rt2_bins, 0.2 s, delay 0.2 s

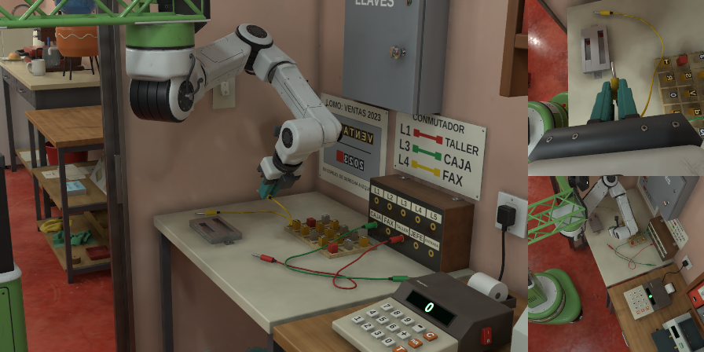R 621 34 154, 5 65 -75, 100 -8 0, 12. Base. Camera -307 -1335 664, 54 80 -27, 83 -56 0

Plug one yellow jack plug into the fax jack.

0 146 115 134 128 128 98 254 128 128 128
